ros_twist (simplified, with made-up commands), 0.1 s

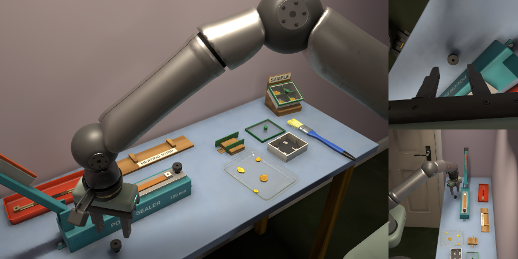R 469 440 69, 6 -5 -100, 74 68 1, 46. Camera -42 614 685, 66 -48 -58, -58 -81 1

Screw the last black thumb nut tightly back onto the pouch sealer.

twist: {linear: {x: 0.000, y: 0.000, z: -0.046}, angular: {x: -0.05, y: 0.00, z: 0.06}}
gripper: {position: 0.046}
